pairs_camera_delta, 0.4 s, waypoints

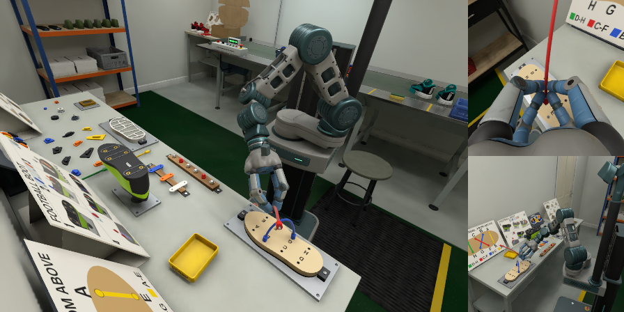R 102 136 665, 18 96 -23, -70 29 66, 10, tips 0 -15 157, 14 0 157, 0 15 157, -15 0 157. Base. Camera 609, 7 -82 -57

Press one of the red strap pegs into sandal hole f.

position x=+27 y=-10 z=+17 rotation rx=-16.5 ry=-6.7 rz=-0.2 grip=-10 thumb thumb_x=+0 thumb_y=+8 thumb_z=-4 index index_x=-11 index_y=+0 index_z=-6 middle middle_x=+0 middle_y=-11 middle_z=-6 ring ring_x=+12 ring_y=+0 ring_z=-6 | base forward=+0 left=+0 turn_left=+0.0
